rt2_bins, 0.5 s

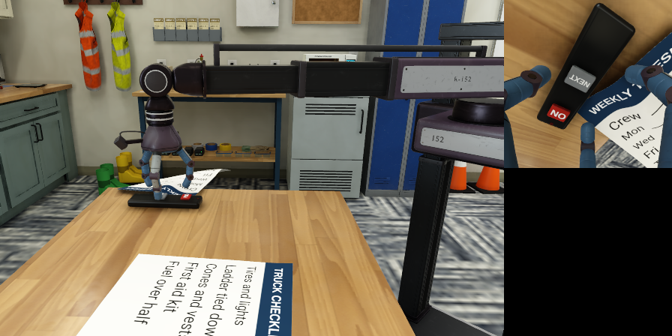R 732 -456 943, 0 0 -100, -72 -69 0, 86, tips 0 -51 147, 44 25 146, -44 25 146. Camera 1148 289 1260, -65 -69 -31, -73 68 1

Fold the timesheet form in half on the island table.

0 128 128 133 128 128 128 101 128 128 128 128 128 128 128 128 128
